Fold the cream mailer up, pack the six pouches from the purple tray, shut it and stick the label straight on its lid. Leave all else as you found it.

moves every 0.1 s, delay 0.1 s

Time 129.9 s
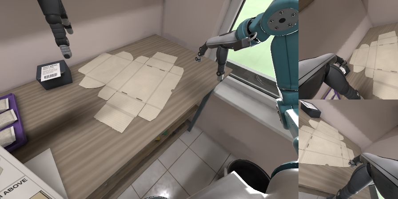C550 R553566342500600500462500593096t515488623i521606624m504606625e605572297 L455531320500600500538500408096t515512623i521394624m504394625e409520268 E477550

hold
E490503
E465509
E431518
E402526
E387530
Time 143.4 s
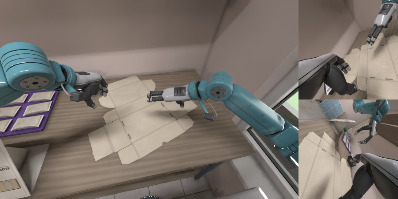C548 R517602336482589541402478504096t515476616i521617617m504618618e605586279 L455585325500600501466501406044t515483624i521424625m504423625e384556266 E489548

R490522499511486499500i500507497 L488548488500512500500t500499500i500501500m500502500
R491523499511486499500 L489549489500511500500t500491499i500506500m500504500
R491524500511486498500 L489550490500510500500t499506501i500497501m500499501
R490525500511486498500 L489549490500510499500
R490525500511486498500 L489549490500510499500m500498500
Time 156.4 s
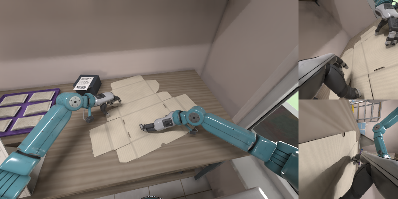C548 R507637336465570563411497454096t515475615i522619616m504619618e599594274 L455627352516597519436525427049t515496624i515409626m506456574e408594260 E489548

L513486506508500492500
L512489506508500492500
Ri502500501 L507494504505500495500
Ri502499501 L500497500501500499500
Rt512503501 L485489492497500503500
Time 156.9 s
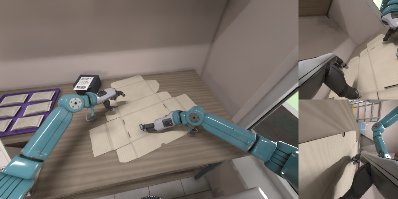C548 R507637336465570563411497454096t515474615i522619616m504619618e599594274 L461621355527591530440541431049t515497625i515409626m506456574e410596258 E489548

Rt512503500 L470480483494500506500
L461481475497500503500
L462488472501500498500
Rt512502500 L476495481502501497500
Ri501498501 L491499494
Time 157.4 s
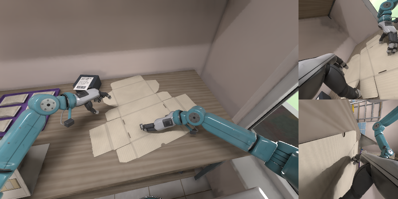C548 R508637337465570563411497454096t515476616i522620616m504619618e599594275 L445613344524593528439537430049t515497625i515409626m506456574e398593250 E489548

Rt512501500i501497501
hold
L500503501499500501500t500499499i500501500
L500514505495500504500t500495494i500506492
L501526509491501508500t500489486i500510486
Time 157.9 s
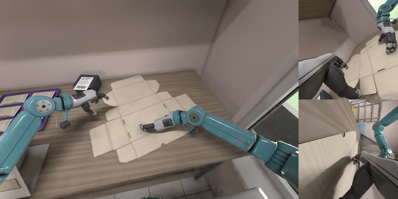C548 R508637336465570563411497454096t515475616i521619616m504619618e599594275 L444614344524593527438536430048t515496624i515410626m506456574e396593248 E489548

L501531512489501510500t500490484i501510483
L500532511488501511500t501491488i502509489
Ri501497502 L500531509490501509500t500499498i500501499
L501530507493501506500t500492499i501507499m500500498
L501527504t500499498i500502499m500501500
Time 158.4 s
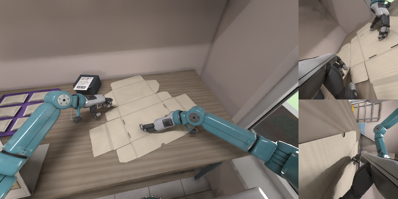C548 R507637336465570563411497454096t515475616i521619616m504619618e599594274 L444631348508599508433511427029t516483609i516423610m506456574e402591259 E489548

L501523502499500502500i500501497m500500501
L501518501t501500498i500500499
L502513502t500496499i501507498m500500499
L501508501t501488497i502514496m500500497
Lt500501500i500501500m500501500
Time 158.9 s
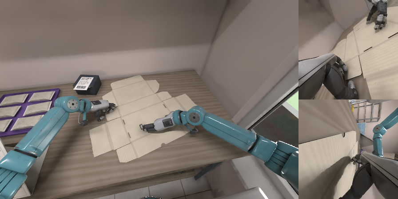C548 R507637336465570562411497454096t515475615i521618617m504619618e599594275 L444640349505600506432508427022t516480606i517428607m506456574e407592261 E489548

Lt500503501i499494502m500500502
Lt500506502m500500502
L500501501t500504502
Li500499500
L502502502t500503501
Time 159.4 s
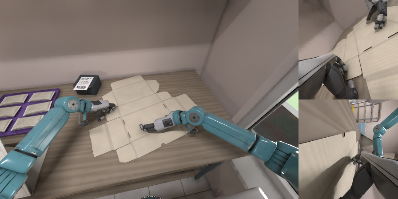C548 R507637336465570562411497454096t515475615i521618617m504619618e599594275 L444640349505600506433508427021t517479606i517427608m506457574e407592261 E489548

L504502503
L506502503
L507502503
Ri502498501 Lt501500500
Lt501499500
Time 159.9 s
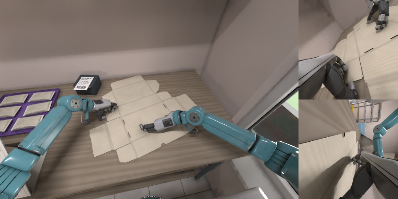C548 R507637336465570562411497454096t515475615i521618617m504619618e599594275 L446640350505600506433508427024t516481607i517427608m506457574e408592262 E489548

hold
Rt513503501
L501502501500500499500t501499500
L502499501t501498500
L503495501
L504490502
L505487502
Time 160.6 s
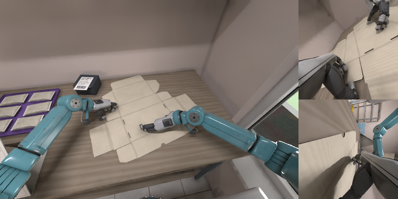C548 R507637336465570562411497454096t515475615i521618617m504619618e599594274 L446640350505600506433508427023t516480607i517427608m506457574e408592262 E489548

Ri502498500 L506486503t501497499
L508485504
L510485505t502496499
Rt513504501 L510487505
L508492504
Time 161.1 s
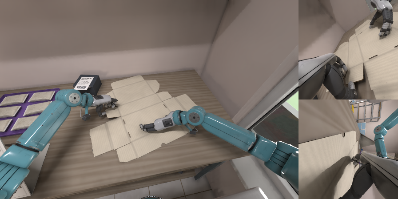C548 R508637336465570563411497454096t515474615i521618616m504619618e599594275 L448632351505600506433508427024t516481607i517427608m506457574e408590264 E489548

Ri502499501 Lt503495499
L504500501
Ri502499502
Lt503495499
L504501502
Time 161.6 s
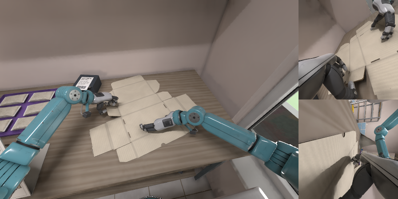C548 R508637336465570563411497454096t515475615i521618616m504619618e599594275 L450630352506600506433508427023t516480606i517427608m506457574e408590265 E489548

L509496505502500497500
Rt512504501i502499500 L515490508505501495500
L517488509505501496500t499500501
Ri502499500 L518489510503500497500t498503501
L520492511
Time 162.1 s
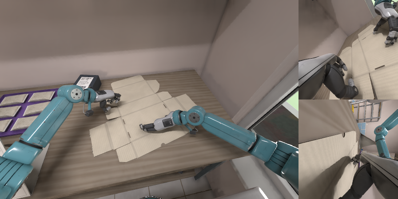C548 R507637336465570563411497454096t516475616i521618617m504619618e599594275 L455626354510599511432515428019t519476606i517427608m506457574e410590266 E489548

L520496510501500500500
L513498506
L502498501501500499500
L486486493503500497500
L473474484506500494500
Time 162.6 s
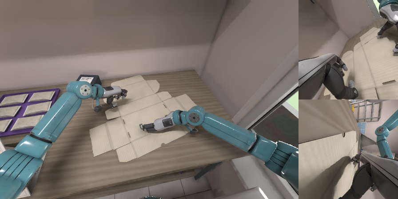C548 R507637336465570563411497454096t516475616i521619616m504619618e599594274 L462623357512598513433518428021t517478606i517427608m506457574e414589269 E489548

Rt511504502 L463472476510500491500
L462478474511500490500
L475488483507500493500
L491496495
hold
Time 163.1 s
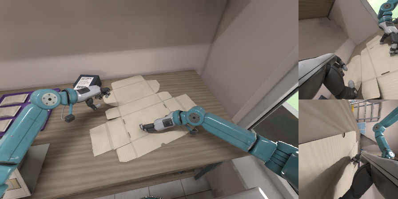C548 R508637336465570563411497454096t515474616i521618617m504619618e599594275 L447611348525593528437537432021t517478606i517427608m506457574e399592253 E489548

hold
Ri502500501 L502521506494500505500t499503500i499498500
L504541511490500509500t498509504i498492504
Rt512505501i502500500 L505546512489501509500t499513511i499487512
L504541509491501508500t499513515i499488516
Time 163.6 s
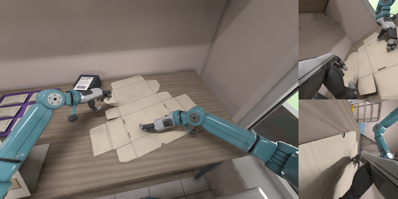C548 R507637336465570563411496454096t515474616i521618617m504619618e599594274 L447620349519596520435528430026t516482607i516424609m506457574e402592257 E489548

Ri502500500 L505531506495500505500t501509513
Rt512505501 L507519505t501506507i500497505
Rt512504501 L510506506t500502503i500498502
L513495507501500500500t501501501
L514487507503500497500t499500500
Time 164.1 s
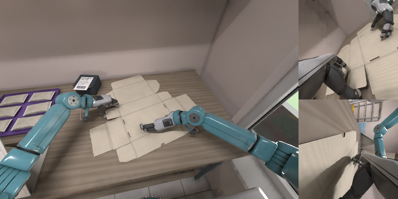C548 R508637336466570563411497455096t515476616i521619616m504619618e599594274 L450633352512599512432517428049t516497624i515410625m506457574e409592262 E489548

Ri502498501 L514483506505500495500t502499500
L514483506507500494500t500498500
Rt512503501 L515483506508500492500
L514486506509499492500t500497500
L513489506508499492500
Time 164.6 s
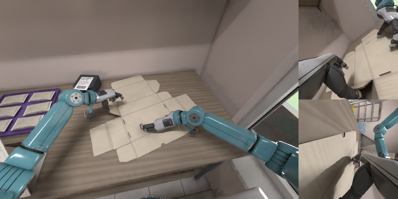C548 R508637336466570563411497454096t515476616i521619616m504619618e599594274 L457626356519596520434528430050t515499624i515409626m506457574e411593263 E489548

Ri502498500 L508493504505500495500t501498500
L500496501
L485489493497500503500
L469480484494500506500
L460481476497500503500
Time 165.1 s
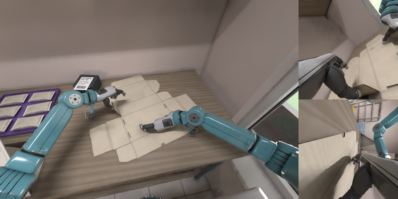C548 R507637336465570563411497454096t515475616i521618616m504619618e599594274 L459619356526592528437538433049t515497624i515409626m506457574e410594261 E489548

L460488473501500498500
Ri502499501 L475495482502500497500t500501501
L491499494
Ri502499502
hold
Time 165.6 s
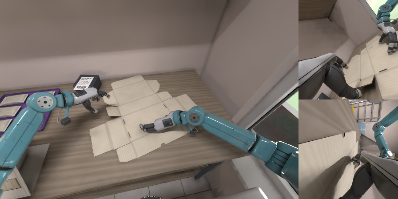C548 R507637336465570563411497454096t515475615i521618616m504619618e599594274 L444613346526593527437538432049t515497625i515409626m506457574e398593251 E489548

Ri502499501
Rt511505502 Lt500501500i501497500m500500504
Lt500506500i503492500m499498520
Lt500511499i505489500m498478542
Lt500513498i505490499m498445544
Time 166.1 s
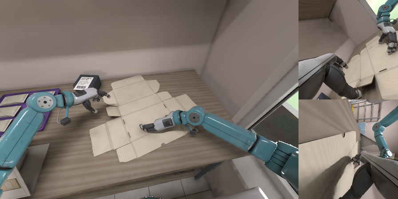C548 R507637336465570562411497454096t515475615i521618617m504619618e599594274 L444613346526593527437537432052t515499625i516406626m506457581e398592251 E489548

Li504493498m499447528
Li502496499m500461509
Ri502500500 Lm500482500
Rt512505502
hold
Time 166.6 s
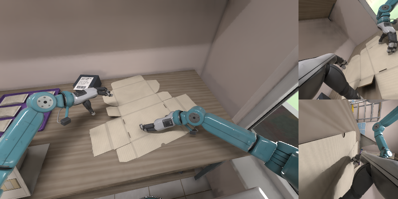C548 R507637336465570563411497454096t515475616i521618617m504619618e599594274 L444613346526593527437537432096t515512623i521394624m504398626e398592251 E489548

L500501501499497499500t500493501i500503501m500503500
L500501501495482495500t500487501i500508501m500509500
L500501501490465490500t500485501i500511501m500512500
L501501500488456487500t500487500i500513500m500512500e529526487
L500500501487453486500t500487500i500512500m500512500
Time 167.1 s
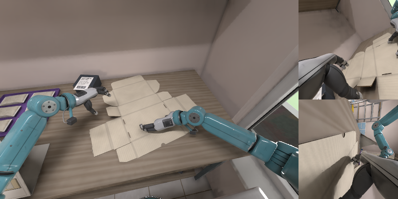C548 R508637336465570563411497454096t515475616i521618617m504619618e599594274 L445613346526593527459535416082t515500624i521402625m504403625e400596248 E489548

Rt512506502i503500500 L499500501487452486500t500486500i500512500m500512500
L499501501487451487500t500485500i500512500m500512500e549516510
L500501501486451487500t500488500i500512500m500512500e532502519
L500500501486452486500t500498500i500512500m500512500e512489529
Ri502500500 L500500501487452487500t500498500i500505500m500505500e503481536
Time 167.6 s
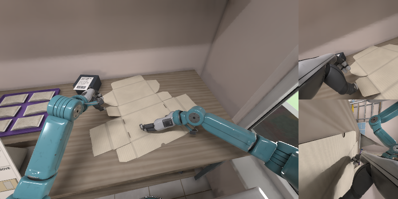C548 R507637336465570563411497454096t515475616i521618616m504619618e599594274 L445613346527593527547511413043t515480624i521422625m504421625e421605250 E489548

L500501501487454487500t500501500e503477538
L499503502488466488500t500491498i500505499m500502499e502480529
L497506503491480488500t500499500i500502500m500502500e499486517
L497508503493487488500t500495499i500504499e497491510
L497507503494488488500t501485497i499510498m500506499e496492508
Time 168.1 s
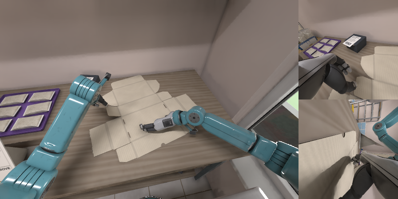C548 R507637336465570563411497454096t515475616i521619616m504619618e599594274 L444614347530592526591480464030t515475624i521430625m504429625e423596265 E489548

Rt512506502 L497507503494489488500t500498500i500502500m500501500e496492507
L496508503494489488500t500505501i500496501e495492506
Ri502499500 L496508503494489488500t499510502e495493506
L497508503494489488500e495493506
L498507504494489488500i500499500e495493505
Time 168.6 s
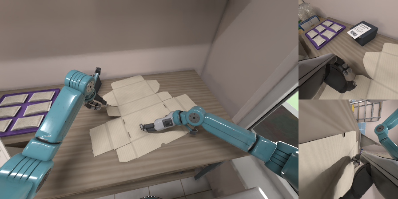C548 R508637336465570563411497454096t515475616i521619616m504619618e599594274 L443618348545586524589457487029t515475624i521431625m504430625e420592269 E489548

Ri502499501 L497508503494489488500e495493505
L497508503494488489500e494494504
L497508503494488489500e494494503
L497509503494489488500e495494503
L499509503494489488500e498496502
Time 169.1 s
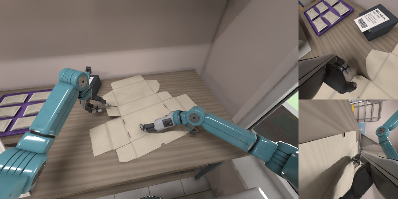C548 R508637336465570563411497454096t515475616i521619616m504619618e599594274 L442622349558578526578438512032t515477624i521430625m504430625e418588272 E489548

Rt512505502i502498501 L504513505495490490500e502497504
L511516508496492491500e504496505
L515516509498495495500e505494507
L516515509e506494507
L517516509e510496507
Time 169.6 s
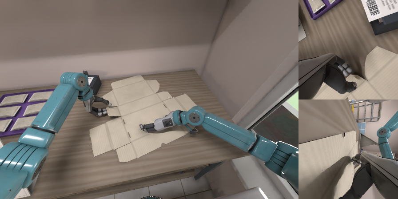C548 R507637336465570563411497454096t515475615i521618616m504619618e599594274 L446628352566569530563428529032t515477624i521430625m504430625e419586274 E489548

L517515509500500500500
L511510506
Ri502499501 Lm500495501
Lm500493502
Lm500491503
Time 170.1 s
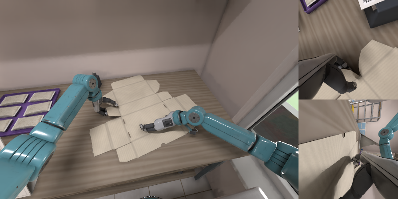C548 R507637336465570563411497454096t515475615i521618616m504619618e599594275 L452633356565570530563428529029t515477624i521430625m504436623e423584278 E489548

Rt513506502 Lt500497500i500501500m500496503
Lt500494500i500504500m500500502
Lm500501501
Lt500495500i500504500m500502501
L502504500t500495500i500504500m500502502
Lt500496500i500504500
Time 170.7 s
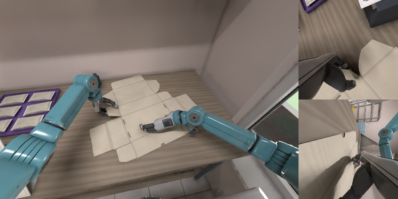C548 R507637336465570563411497454096t515475615i521618617m504619618e599594275 L452633356565570530564428529019t515471624i521434625m504440624e423584277 E489548

Lt500495500i500504500m500496501
Lt500495500i500504500
Lt500495500i500504500
Rt513506502 Lt500495500i500504500m500496501
Lt500495500i500505500
